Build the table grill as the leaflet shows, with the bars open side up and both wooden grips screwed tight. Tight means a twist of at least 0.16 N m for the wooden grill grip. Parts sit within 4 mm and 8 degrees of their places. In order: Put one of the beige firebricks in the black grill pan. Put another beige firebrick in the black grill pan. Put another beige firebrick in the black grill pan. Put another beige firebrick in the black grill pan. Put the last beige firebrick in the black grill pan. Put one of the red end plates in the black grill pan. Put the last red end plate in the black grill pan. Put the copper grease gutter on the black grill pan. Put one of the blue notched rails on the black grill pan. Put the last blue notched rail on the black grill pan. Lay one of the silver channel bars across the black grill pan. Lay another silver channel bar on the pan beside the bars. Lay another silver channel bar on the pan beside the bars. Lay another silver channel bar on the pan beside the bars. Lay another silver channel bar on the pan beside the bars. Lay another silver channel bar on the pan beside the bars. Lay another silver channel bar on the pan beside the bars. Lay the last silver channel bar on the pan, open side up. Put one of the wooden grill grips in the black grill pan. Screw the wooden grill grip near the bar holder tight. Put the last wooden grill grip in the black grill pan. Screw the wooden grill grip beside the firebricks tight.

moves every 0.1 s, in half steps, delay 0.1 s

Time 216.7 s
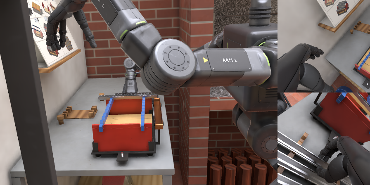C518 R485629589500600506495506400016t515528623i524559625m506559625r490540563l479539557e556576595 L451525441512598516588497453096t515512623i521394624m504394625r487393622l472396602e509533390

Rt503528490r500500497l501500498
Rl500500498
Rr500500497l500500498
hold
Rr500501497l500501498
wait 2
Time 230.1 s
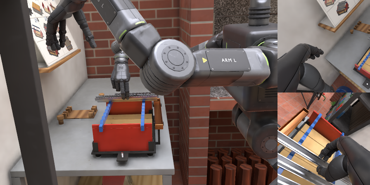C518 R478593525500600505496505400016t515530624i523561626m507561626r490543556l478541551e537574581 L451525441512598516588497453096t515512623i521394624m504394625r487393622l472396602e509533390

R503502499502500501500
R502506501
R502514501501502503500
R502516501501502503500
R503516499
R503510499
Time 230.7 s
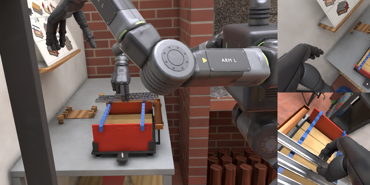C518 R478596526499600506495506400016t515530624i523561626m507561626r490543556l478541551e538576582 L451525442512598516588497453096t515512623i521394624m504394625r487393622l472396602e509533390

hold
hold
Rm499485492
hold
hold
R501498498t501515496i499492498m499492497
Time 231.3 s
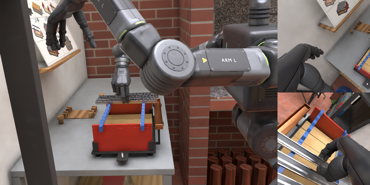C518 R478597526499600506495506400016t515530624i523561626m508561625r490543556l478541551e538576582 L451525441512598516588497453096t515512623i521394624m504394625r487393622l472396602e509533390

Rt500501500i499500500m499500500
R502496497t500499500i500501500m500501500
Rt500499500i500501500m500501500
R503488499t500498500i500502500m500502500
R503480502t500498500i500503500m500503500
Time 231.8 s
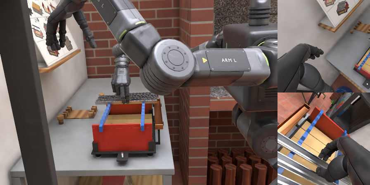C518 R478597525499600506495506400021t515527624i523563626m507563626r490543556l478541551e538576581 L451525441512598516588497453096t515512623i521394624m504394625r487393622l472396602e509533390

R504470517
R505464536t501500500i500503500m500502500r500499502l501498502
R507466568t500501500i500501499m499501499r500498506l501498505
R510474596t500502500r500499505l500499504
R513486622r500499503l500501504
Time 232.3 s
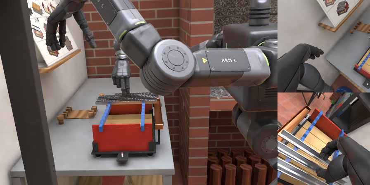C518 R479590538499600506495506400024t515527624i523566625m506566625r490541560l479539555e541572587 L451525441512598516588497453096t515512623i521394624m504394625r487393622l472396602e509533390

R515498634i501500500r500498504l500500504
R516508636l501499504
R516518633
R514534627499500497500r500500502
R512552623
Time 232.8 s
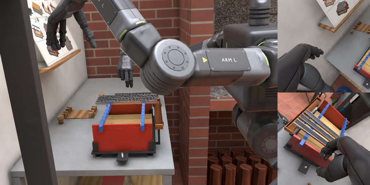C518 R482592568499600506495506400023t515528624i524566625m506566625r490539564l479539559e550568596 L451525442512598516588497453096t515512623i521394624m504394625r487393622l472396602e509533390

R513566615r500501501
R513574610
R514584606
R511584595502498501500
R510580575
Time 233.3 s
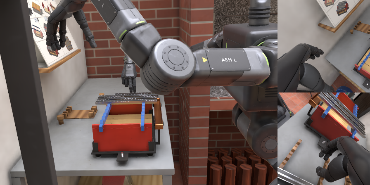C518 R485610596500600505495505400023t515528624i524566625m506566625r491540566l479539559e555568598 L451525442512598516588497453096t515512623i521394624m504394625r487393622l472396602e509533390

R506568554
R504548531
R504528512
R503512502
hold
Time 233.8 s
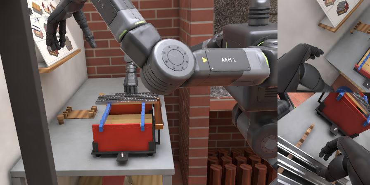C518 R486624607500600505496505400023t515528624i524566625m506566625r491540566l479539559e551570595 L451525442512598516588497453096t515512623i521394624m504394625r487393622l472396602e509533390

hold
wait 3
R500496496
hold
hold
hold
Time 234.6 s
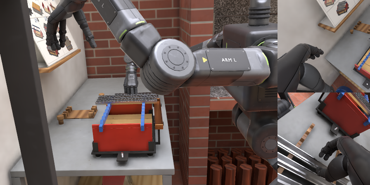C518 R486624606500600506495506400023t515528624i524566625m506566625r491540566l479539559e551570595 L451525442512598516588497453096t515512623i521394624m504394625r487393622l472396602e509533390

R501502498498500499500
R501508498
R502518497
R502524497
R503522499
R504518498
